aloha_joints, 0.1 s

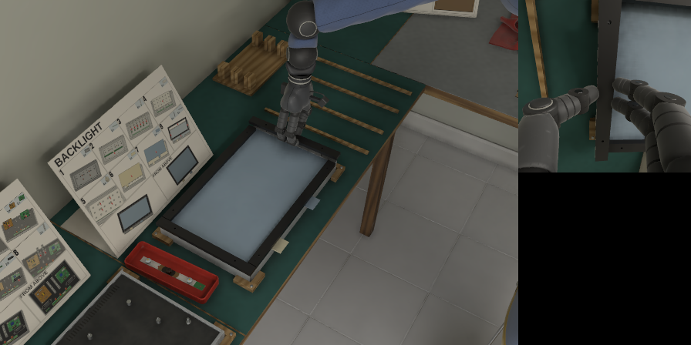R joints 83 43 -103 82 -69 0 39, 838 -336 80, -1 7 -100, 0 100 7, 18, tips 0 -20 176, 15 20 178, -15 21 178. Torso joints 817. Base. Camera 233 793 1304, 36 -57 -74, -84 -54 0
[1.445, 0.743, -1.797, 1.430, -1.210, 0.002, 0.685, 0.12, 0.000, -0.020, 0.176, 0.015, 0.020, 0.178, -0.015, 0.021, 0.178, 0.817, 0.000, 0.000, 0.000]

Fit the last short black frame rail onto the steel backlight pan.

[1.442, 0.742, -1.797, 1.429, -1.207, -0.001, 0.683, 0.02, 0.000, 0.006, 0.164, 0.015, -0.001, 0.169, -0.015, 0.000, 0.170, 0.817, 0.000, 0.000, 0.000]
